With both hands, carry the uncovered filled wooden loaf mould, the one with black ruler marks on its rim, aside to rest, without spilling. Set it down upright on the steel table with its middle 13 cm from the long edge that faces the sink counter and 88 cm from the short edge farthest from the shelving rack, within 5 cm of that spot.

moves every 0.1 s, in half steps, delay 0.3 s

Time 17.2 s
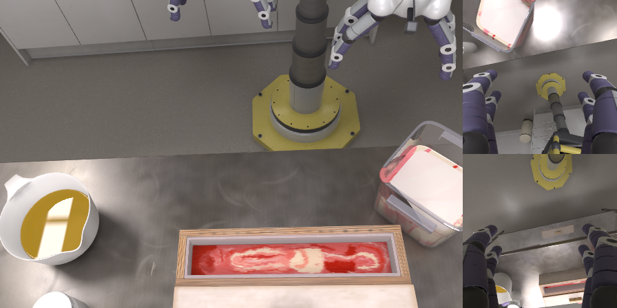C560 R473678456500600500598500478202t529383735i529616735m471616735r471384735e393619539 L566682411500600500402500522202t529617735i529383735m471383735r471617735e677601453

hold
R498502492496498498500 L498502490
R496508478492496496500 L494504476500498502500
R493516454484492492500 L489508450500496506500
R489526430476490488500e466538503 L485512424498496510500
R486532414470486483500e456548507 L482514404498494510500
R484534406468486483500e452556507 L480514398496494510500
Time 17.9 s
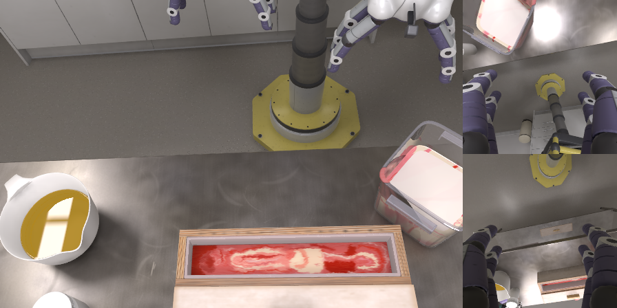C560 R473679453502600496598497480202t529383735i529616735m471616735r471384735e392620539 L565683408499600500402499521202t529617735i529383735m471383735r471617735e676601452

R484536404464486483500e450562507 L478512394496494512500
R486538400462486483500e450568509 L480512390494494514500
R486538400460486485500 L480512390494492512500
R484538400460488487500 L478510392494492512500
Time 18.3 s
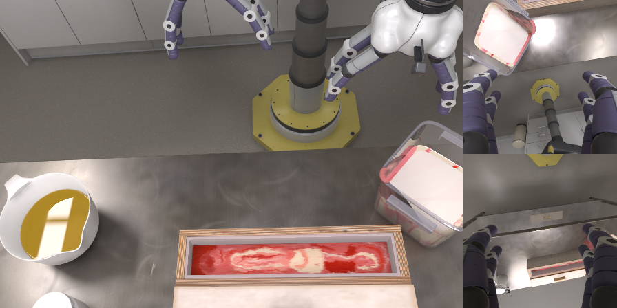C560 R470686433513597478599485492202t529383735i529616735m471616735r471384735e385630539 L561685388492600500402492517202t529617735i529383735m471383735r471617735e672605446

R484536402460488487500 L478510394494492512500
R484538402458488487500e460582507 L480510392492494512500
R484538400458490487500e462582511 L482510392492494512500
R486538402458490487500e470584505 L480508394494492514500
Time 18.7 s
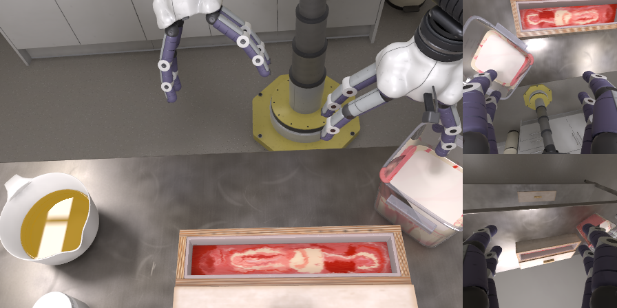C560 R468693411525587457597476508202t529383735i529616735m471616735r471384735e377644538 L556688365484599499402484513202t529617735i529383735m471383735r471617735e665610438

R486540402458492489500 L480508394494492514500
R486542400458492489500 L480510392494492512500
R486544406462494489500 L482520400494494510500e461536465
R486544414466496491500 L484526410494494510500e467538467
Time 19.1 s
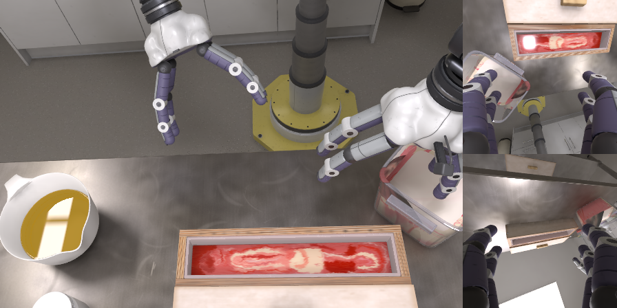C560 R466700390536571439593473524202t529383735i529616735m471617735r471384735e372660538 L552690342475597497403476508202t529617735i529383735m471383735r471617735e657615430

R491540426472500493500 L491534428494494508500e476532476
R495538438480502496500 L493538448e486526484
R495532454488502498500 L497536468494498502500
R497520470 L498526484
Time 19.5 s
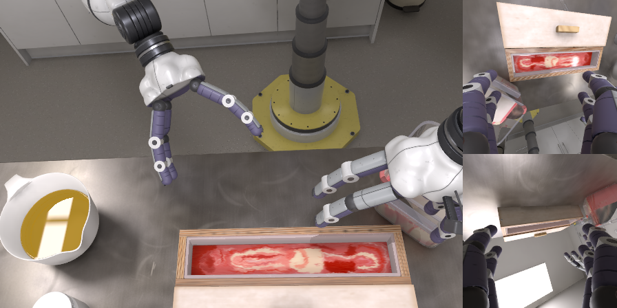C560 R464708370544553428590475536202t529383735i529616735m471616735r471384735e372679534 L548694322469595495405469505202t529617735i529383735m471383735r471617735e646623421

R498510486 L500514496496498502500
hold
hold
hold
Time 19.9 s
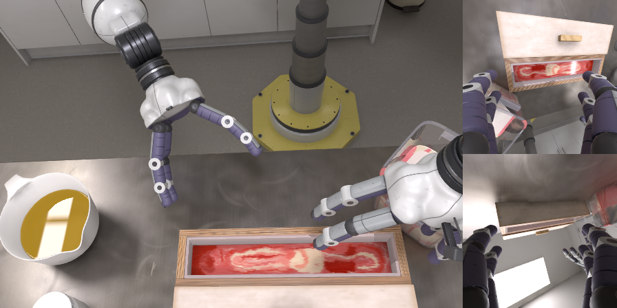C560 R463714361545548425589475538202t529383735i529616735m471616735r471384735e375688530 L548701316468594494405468505202t529617735i529383735m471383735r471617735e642628418

R500502496 L498502500
R500510488 L498512498
R498522476 L498526496
R499536462e522516480 L498546492
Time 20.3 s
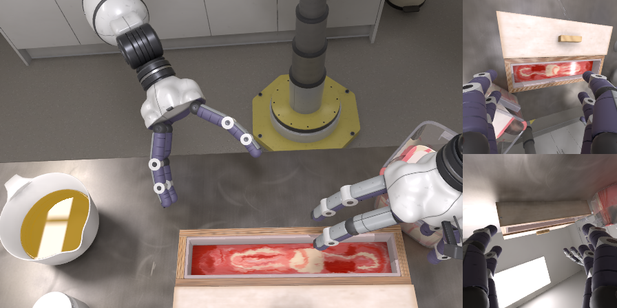C560 R463714361544548424590476537202t529383735i529616735m471616735r471384735e375688530 L548701316467594492405468505202t529617735i529383735m471383735r471617735e644628418

R499546450 L498558492
R499550444 L498566492
R497552444 L498564492
R497550446498502500500 L496562494
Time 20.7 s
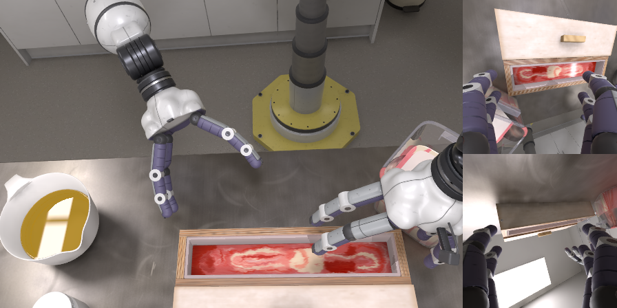C560 R463719355545548424589476537202t529383735i529616735m471616735r471384735e378690527 L547708315468594493405468505202t529617735i529383735m471383735r471617735e644629417

R499548450 L496556494
R501540456 L498550494
R501534462 L500542496
R503524472 L498530498
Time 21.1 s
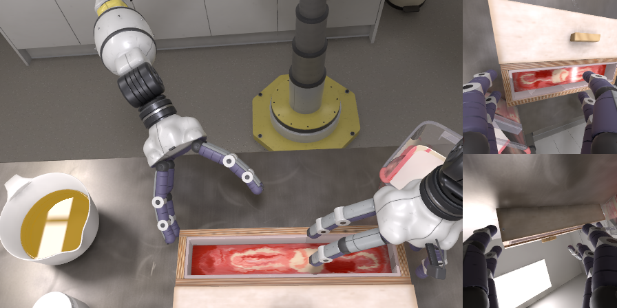C560 R463730343546548425589475539202t529383735i529616735m471616735r471384735e388698520 L547721314468594493405468505202t529617735i529383735m471383735r471617735e644634415

R504516482 L496520498
R508508492e506494494 L494510500500498500500
R512502496e502488496 L492502500
R520498498 L488498502
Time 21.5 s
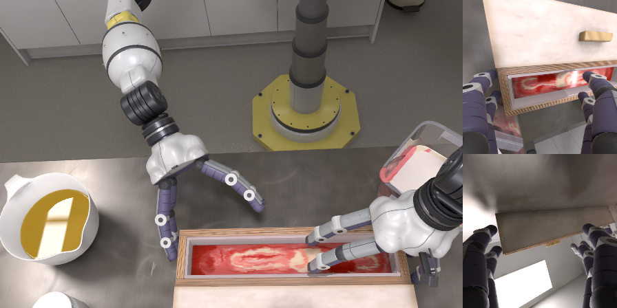C560 R463737336546548425589475538202t529383735i529616735m471616735r471384735e396704514 L546730313467594493406468504202t529617735i529383735m471383735r471617735e643637414

R530498501 L482498502
R538498501 L478500500
R544498501t500505502r500505502 L474498502
R546498501t500509504r500509504 L474498502i500507503m500507503
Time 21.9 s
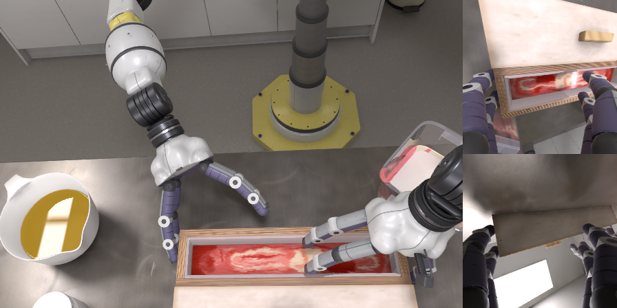C560 R465737335544547424590476537202t530380733i529616735m471616735r471380733e397703513 L544730313468594492405468504202t529617735i529381734m471381734r471617735e642638413

R546498501t500514505r500514505 L474498502i500512505m500512505e494508496
R542498503t500518507r500518507 Li500516507m500516507
Rt500522509r500522509 Li500520508m500520508
Rt500525510r500525510 Li500523509m500523509
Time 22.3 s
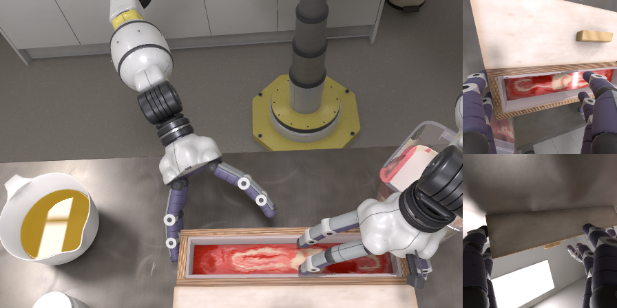C560 R469737335541548423591477534202t530370729i529616735m471616735r471370729e398700513 L542731313469595492405469503202t529617735i529371730m471371730r471617735e638638413

Rt500528510r500528511 Li500526510m500526510
Rt500529510r500529511 Li500528510m500529510
Rt500530510r500530511 Li500530510m500531511
Rt500531509r500531510 Li500532511m500533511
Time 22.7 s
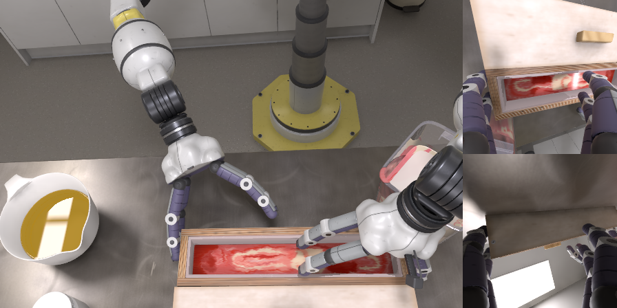C560 R470738335539549422592478533202t530372730i529616735m471616735r471372730e398699512 L542731312470595492405470503202t529617734i529371729m471370729r471617735e638638412

Rt499532509r500532510 Li500533511m500534511
R544494503t499531509r500532510 Li500534511m500536512
R554494503t499530508r500531509 L468492505i500536511m500538512
R564494503r500531509 L462492505i500538511m500540512
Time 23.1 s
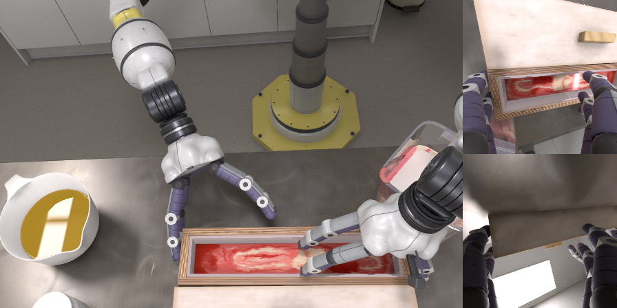C560 R469738335539549422592478532202t530376732i529616735m471616735r471376732e398698513 L543731312471595492404471503202t529617735i529374730m471373730r471617735e638638412

R570494503r500532509 L460492505i500539512m500542513
R570492503t500531509r500534510 L458490505i500541512m500544513
R568488503t499533510r500537511 L458486507i500543512m500546513
R566482503t499534510r500539512 L460482507i500545513m500548514
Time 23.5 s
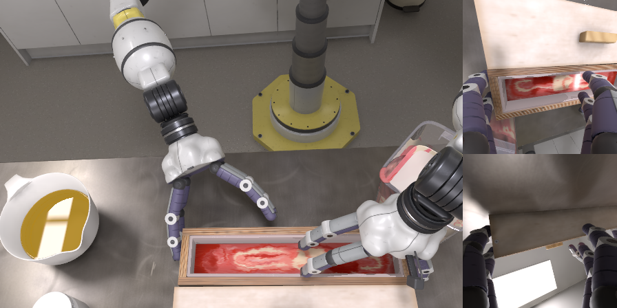C560 R469738335538549421593479531202t530378732i529616735m471616735r471378732e398698512 L543731312472596492404472503202t529617735i529374731m471373730r471617735e637638412

R564470503t499535510r500541512 L460474507i500547513m500550514
R562460505t499537511r500543512 L460462507i500548513m500552514
R560450505t498538511r500545512e520510488 L458452507i500549513m500553514
R558442507t498539511r500546512e518502488 L458442509i500551513m500555514
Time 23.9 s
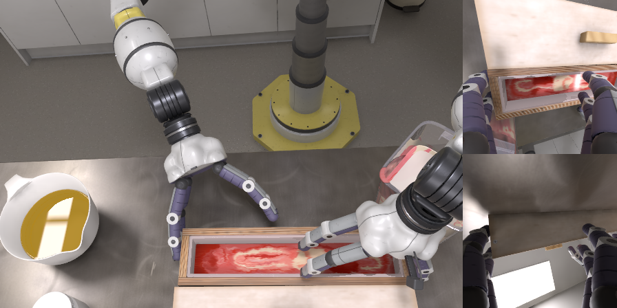C560 R470739335536550421593481531202t530376732i529616735m471616735r471375731e398696512 L543731312472596492404472502202t529617735i529375731m471374731r471617735e637638412

R556438507496482492500t497540511r500547512 L456438509i500551513m500556513
R554442507t497540511r500548512 L452442509i500551512m500556513
R554452505t497540511r500549512 L450450509i500551511m500556512
R556460505t496540511r500549512 L450460511i500551511m500557512
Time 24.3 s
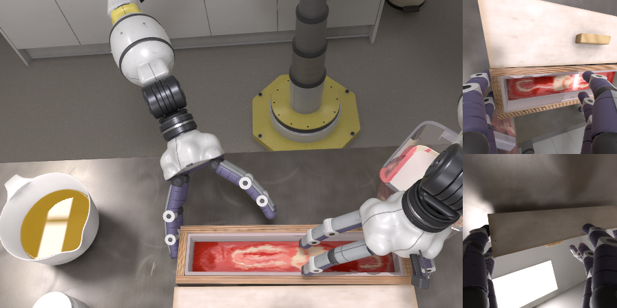C560 R468733335537550422593479530202t531377732i529616735m471616735r471377732e398694512 L543727312470595493404470502202t529617735i529379733m471377732r471617735e638637413

R560468505r500550512 L452468511i500551511m500557511
Rt496539510r500550512 Li500552511m500557511
Rr500550512 Lm500557511
Rr500551511 L458476509i500552510
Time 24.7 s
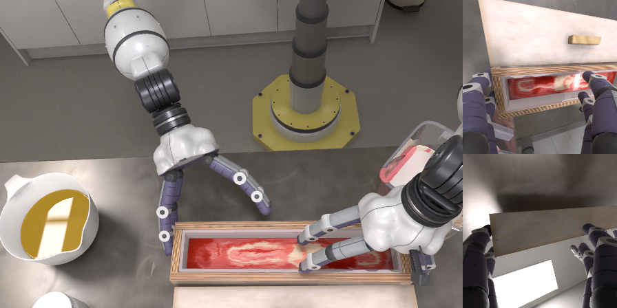C560 R466728335537550422593479530202t531379734i529616735m471616735r471379733e397691513 L541722312471595493404471503202t529617735i529381734m471379733r471617735e636635413

Rt496537509
R566476505r500551511 L454476509i500552510
R558476505t495537509r500552511 L448478511m500557511
R546478507 L436478513
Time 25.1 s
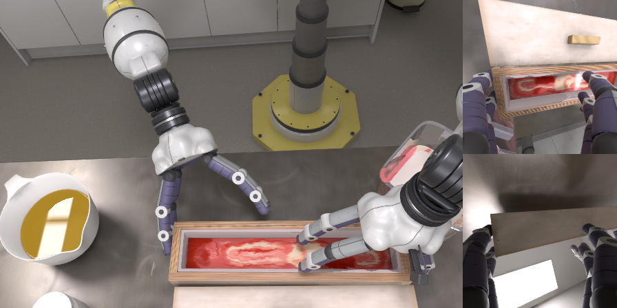C560 R465728335536550422593479530202t531380734i529616735m471616735r471380734e396691513 L541722312471596493404471503202t529617735i529382734m471381734r471617735e636635413

R536480513r500552510 L424480519
R524480522t496536508r500552510 L411480528
R517478534r500553510e480532518 L405478542
R515476550e468530525 L403474560
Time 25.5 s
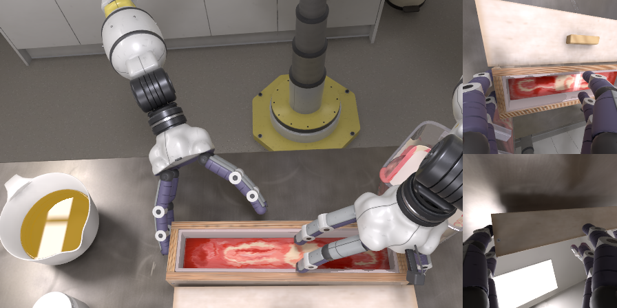C560 R463728336536550421593479530202t529382735i529616735m471616735r471381734e395692514 L539722312471596493404471503202t529617735i529382734m471381734r471617735e634635413

R521474564e457528537 L407474576
R529476579 L416476591
R536480587 L424476599
R544482591 L432476605e526470520
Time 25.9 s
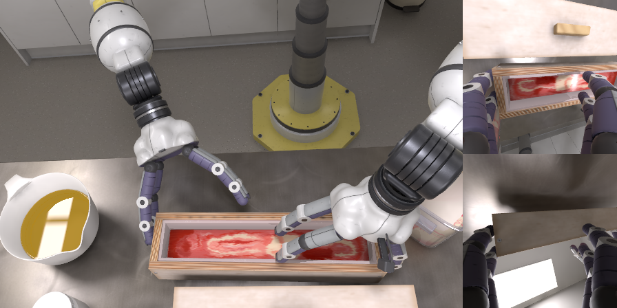C560 R452729343536550421593481531202t529383735i529616735m471616735r471382734e386692521 L529723319472596492404472504202t529617735i529383734m471382734r471617735e631632414

R552484589t497534507r500553510 L440478605502500510500
R556488585e465528543 L446480603i500551510
R557490577 L448482597
R555490563t497537508r500557511 L450484587i500551510
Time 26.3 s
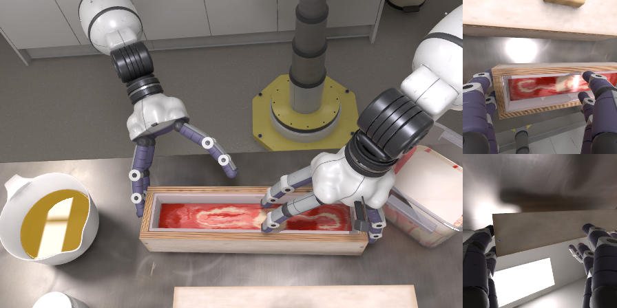C560 R446729361536549420593484532202t529383735i529616735m471616735r471381734e371691535 L523723336472595491404472504202t529617735i529382734m471381734r471617735e636625418

R553490547t497539509r500559512 L453486575
R500498494500500500500t497540509r500560512e504500494 L500498494500500500500
Rt497541510r500561513e516492474
Rt497532506 L488488476
